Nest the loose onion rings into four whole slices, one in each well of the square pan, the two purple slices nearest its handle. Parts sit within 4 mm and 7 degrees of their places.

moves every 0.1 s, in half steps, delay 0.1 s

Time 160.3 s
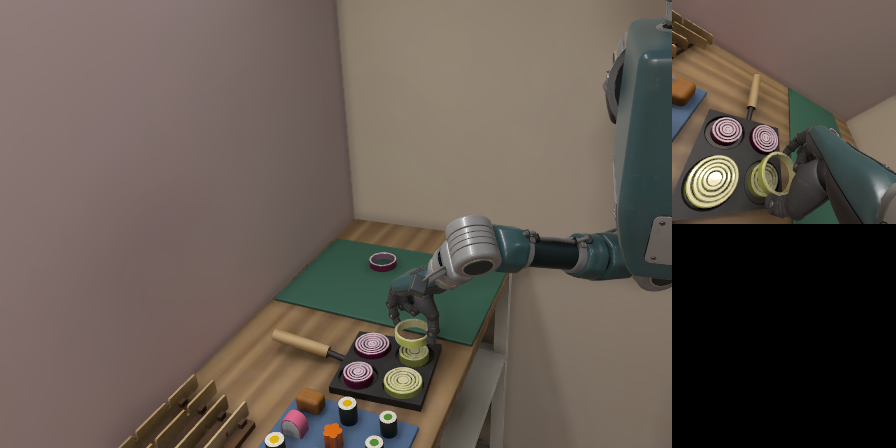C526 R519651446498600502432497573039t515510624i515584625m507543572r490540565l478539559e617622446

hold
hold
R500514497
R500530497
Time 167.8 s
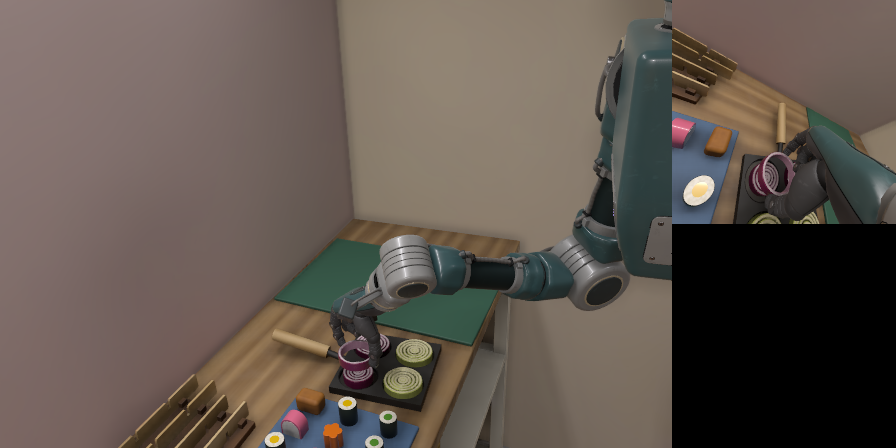C526 R494651434499600502432498573039t515509624i515584625m507543572r490540565l479539558e589626441

hold
R502514501
R502528501
R502528501e507500507
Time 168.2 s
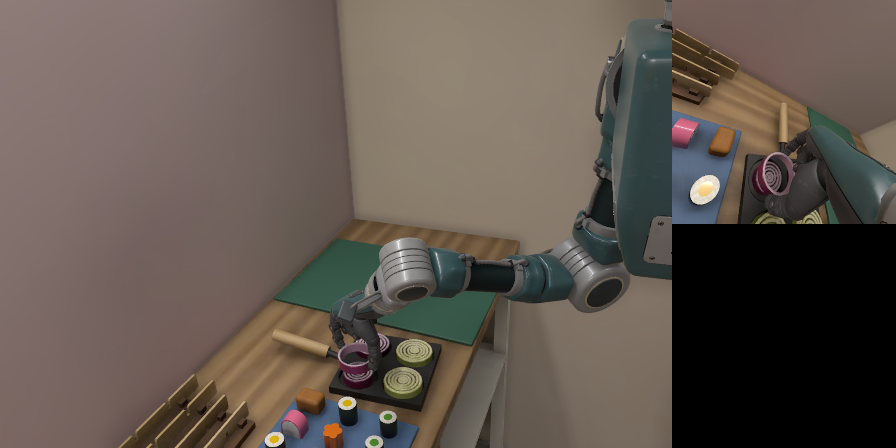C526 R494653434499600502432498573039t515509624i515584625m507543572r490540565l479539558e589626441

R501522498
R501520498
R502520497
R501514496
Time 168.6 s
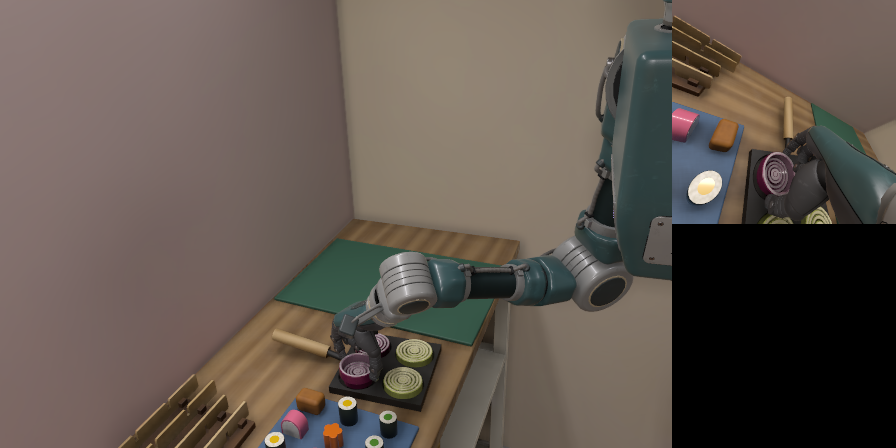C526 R494658434499600502432498573039t515509624i515584625m507543572r490540565l479539558e590626442

R501508496t500499500i500501500
R501504498t500498500i500502500
R501502498t500497500i500503500
hold
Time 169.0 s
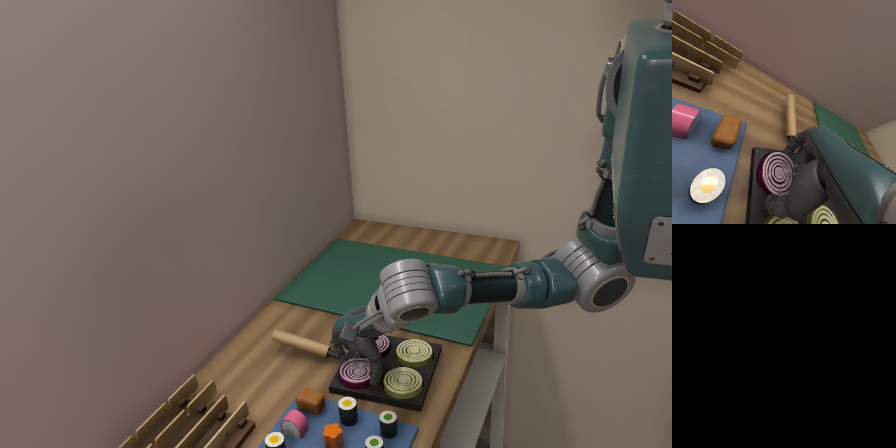C526 R494660434499600502432498573040t515509624i515585625m507543572r490540565l479539558e591626441

hold
R502492497t500497500
R502480497t500497500
R504466501m500500501
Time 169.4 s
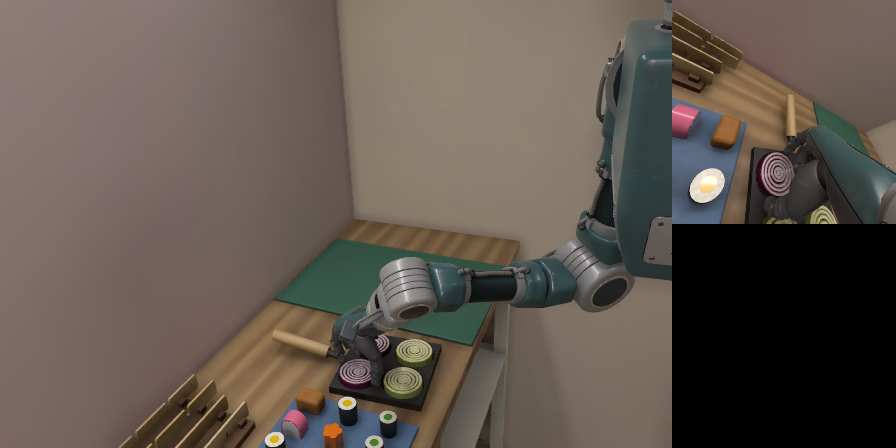C526 R494659434499600501432498573044t515507624i515587625m507543572r490540565l479539558e591626441

R509456504t500497500i500503500r500500501l500500501
R523448512t500492500i500508500
R539442521t500487500i500513500m500500501e520494527
R557440531t500484498i500515498
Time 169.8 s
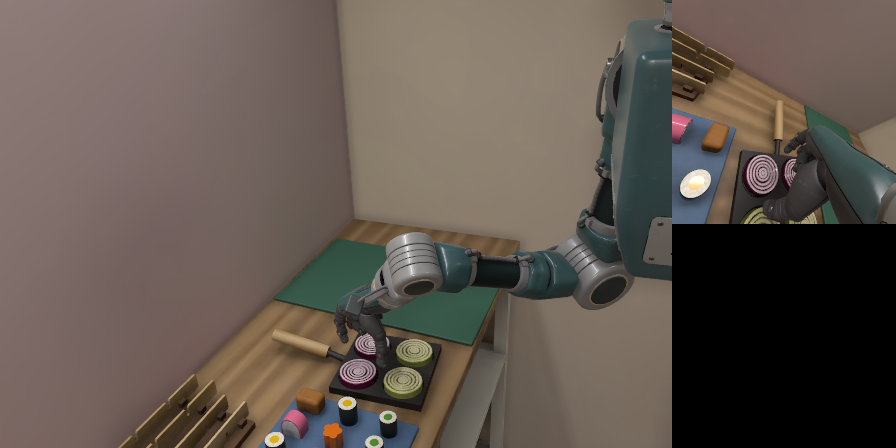C526 R498649436498600502432498573052t515501624i515592626m507543573r490540566l479539559e591626442

R568440536t500489498
R572440540
R570444540t500498500
R562466534
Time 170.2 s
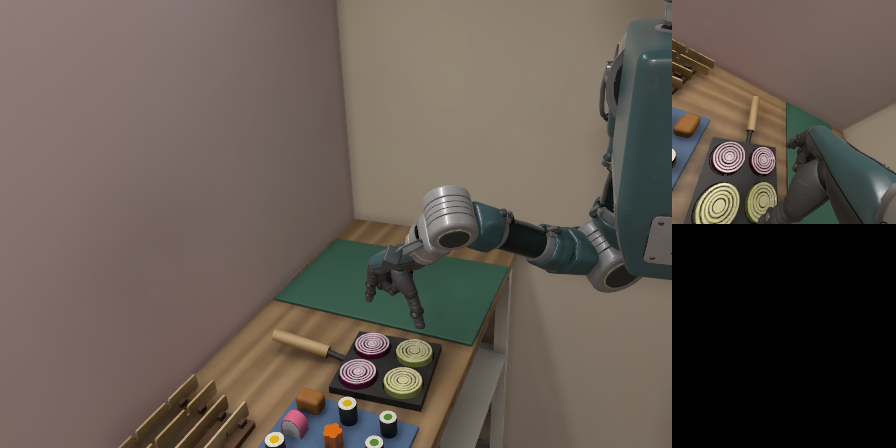C526 R513636445498600502432498573069t515488623i515601625m507543574r490540566l479539559e601624450

R553488528e557480531
R539500521
R523504512
R510504503
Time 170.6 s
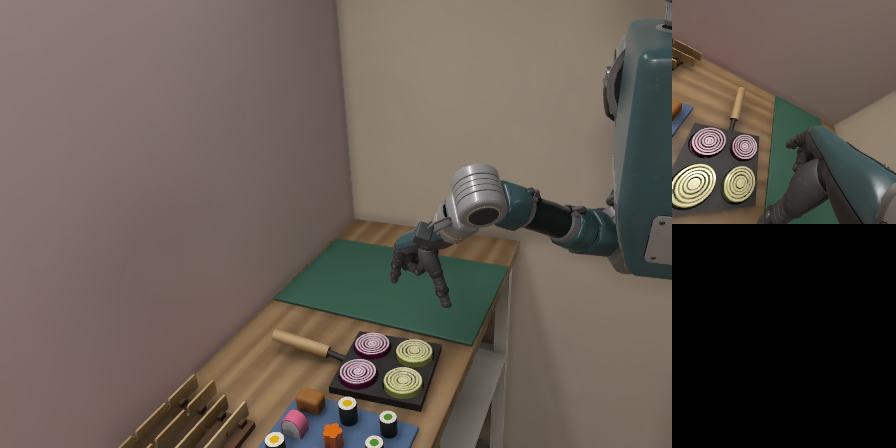C526 R523634451498600501432498573070t515488623i515601625m507543574r490540566l479539559e612620456

R503500500
hold
hold
hold
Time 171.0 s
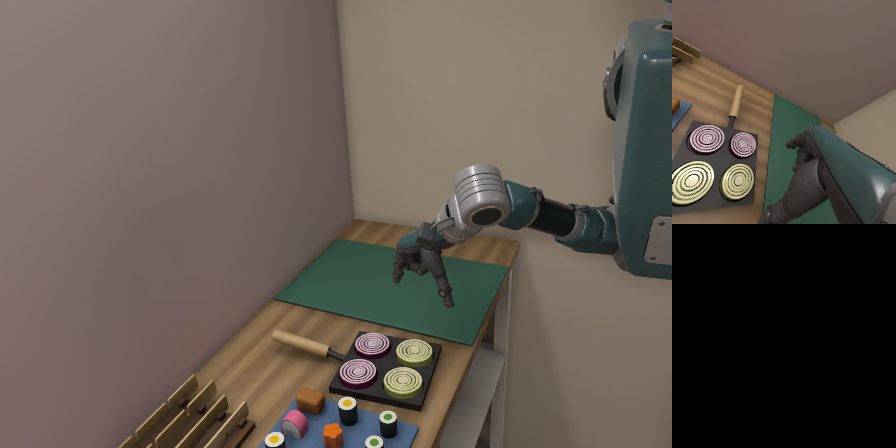C526 R523634452499600501432498573070t515488623i515601625m507543574r490540566l479539559e614619457

hold
hold
hold
hold
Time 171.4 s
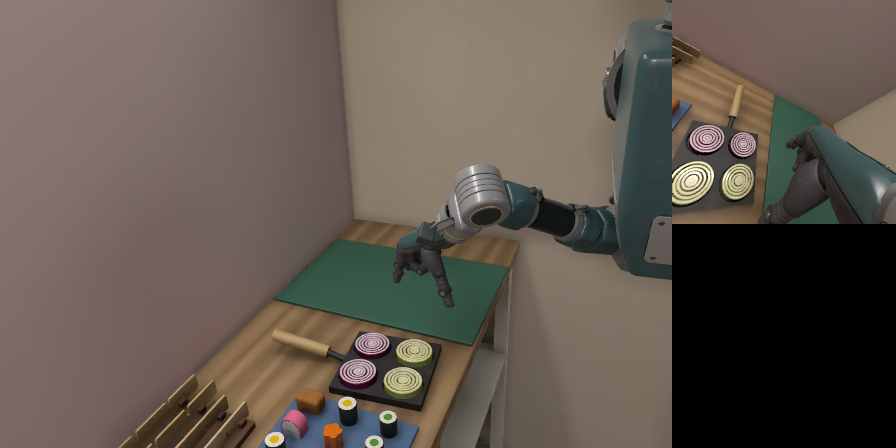C526 R523634452499600502432498573070t515488623i515601625m507543574r490540566l479539559e614619457

hold
hold
hold
hold
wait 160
done
